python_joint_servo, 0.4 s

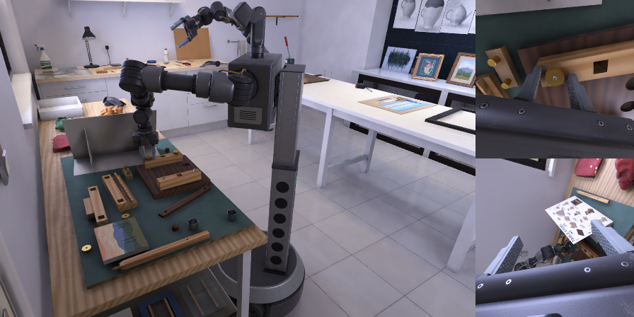R joints 147 61 -113 108 -44 24 -1, 550 -283 591, 60 62 -50, -1 -63 -78, 110. L joints 100 19 -127 98 -55 5 -82, 522 185 90, 0 0 -100, -94 -35 0, 42. Torso joints 794. Base. Camera -204 1394 736, 21 -88 -43, -97 -24 1
right.servo_j([2.574, 1.069, -1.966, 1.880, -0.775, 0.425, -0.023])
right.gripper.move(0.110)
left.servo_j([1.747, 0.335, -2.219, 1.713, -0.966, 0.091, -1.430])
left.gripper.move(0.042)
torso.move(0.794)
base.move(0.000, 0.000, 0.000)

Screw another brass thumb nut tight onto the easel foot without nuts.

left.servo_j([1.821, 0.353, -2.189, 1.758, -1.009, 0.140, -1.408])
